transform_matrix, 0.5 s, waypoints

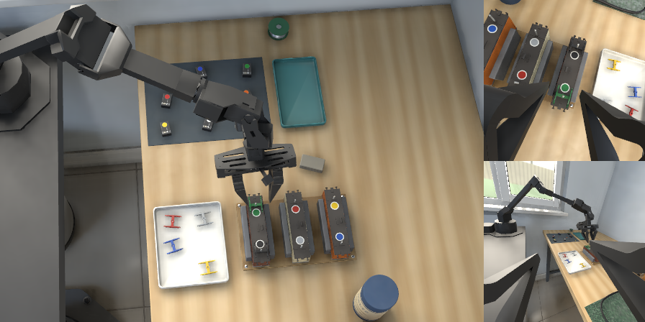R 231 -141 257, 40 91 -12, 86 -33 38, 66. L 570 160 101, 6 -46 -88, -100 -6 -3, 41. Camera 437 -325 1439, 8 39 -92, 99 -11 4
right matrix: -0.307 0.862 0.404 0.231 0.255 -0.334 0.907 -0.141 0.917 0.382 -0.117 0.257; gripper: 0.066
left matrix: 0.036 -0.998 0.056 0.570 -0.885 -0.058 -0.463 0.160 0.465 -0.033 -0.885 0.101; gripper: 0.041

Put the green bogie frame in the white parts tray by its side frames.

left matrix: 0.003 -1.000 0.019 0.567 -0.903 -0.011 -0.430 0.169 0.430 -0.016 -0.902 0.071
